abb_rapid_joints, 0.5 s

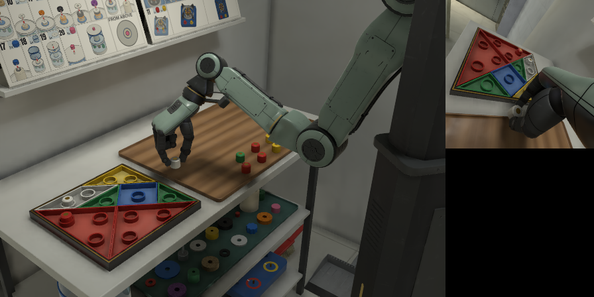R joints -42 15 101 31 -96 -50, 383 426 76, 0 -1 -100, -20 98 -1, 10, tips 19 35 149, 21 75 150, 8 53 83, -13 48 73. Torso joints 654. Base. Camera -735 565 718, 85 -21 -48, -23 -97 1
MoveAbsJ [-42.0,15.5,101.3,30.9,-95.6,-50.4], vmax, fine, tool0;
g_MoveTo 10.3;
Set_thumb [19.5,34.6,148.7];
Set_index [20.7,75.4,150.2];
Set_middle [8.0,52.6,82.7];
Set_ring [-13.2,48.4,73.4];
Set_torso [654.4];
Set_base [0.0,0.0,0.0];

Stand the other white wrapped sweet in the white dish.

MoveAbsJ [-54.3,28.3,80.9,26.3,-82.8,-44.1], vmax, fine, tool0;
g_MoveTo 0.0;
Set_thumb [20.3,44.3,146.6];
Set_index [21.8,65.9,147.8];
Set_middle [8.1,52.6,77.6];
Set_ring [-13.2,50.4,68.1];
Set_base [-0.2,0.0,0.0];
